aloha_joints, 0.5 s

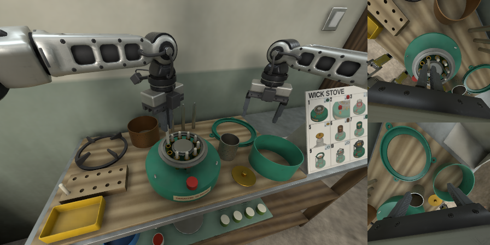R joints 107 55 -101 79 -81 94 -120, 502 -356 183, 0 0 -100, -59 -81 0, 90. L joints 109 6 -100 73 -69 88 -74, 471 -19 202, 0 0 -100, 66 -75 0, 9. Torso joints 383. Base. Camera 127 -14 453, 81 -14 -58, -17 -99 0
[1.909, 0.105, -1.749, 1.274, -1.206, 1.541, -1.291, 0.08, 1.862, 0.954, -1.766, 1.382, -1.418, 1.644, -2.096, 0.82, 0.383, 0.000, 0.000, 0.000]

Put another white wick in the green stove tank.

[1.882, 0.110, -1.763, 1.290, -1.230, 1.509, -1.285, 0.05, 1.862, 0.954, -1.765, 1.382, -1.418, 1.643, -2.096, 0.82, 0.383, 0.000, 0.000, 0.000]
